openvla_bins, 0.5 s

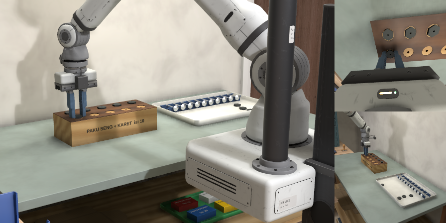R -257 4 1599, 0 97 26, 81 -15 56, 22. Base. Camera 506, 0 -97 -26

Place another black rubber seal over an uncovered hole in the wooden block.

128 127 127 128 127 128 86 128 128 128
